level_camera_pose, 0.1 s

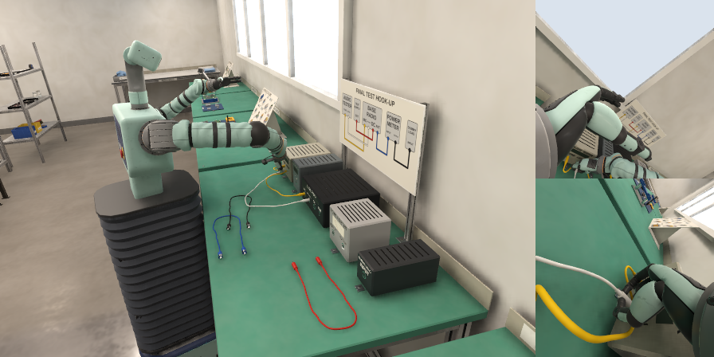R 17 666 1504, 21 98 3, -16 0 99, 2, tips 14 28 91, 15 48 93, 5 38 53. L -195 242 1670, 44 -18 -88, -90 -3 -44, 81, tips 13 10 103, 18 -89 104, 3 -89 105. Base. Camera 1553, -3 42 91, 100 7 0
R504667626521598503484500599002t500500500i500500500m500500500 L451561668544482412410497456081t500500500i500500500m500500500 B500500500

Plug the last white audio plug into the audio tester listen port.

R504667627521598503484500599000t501506498i501494497
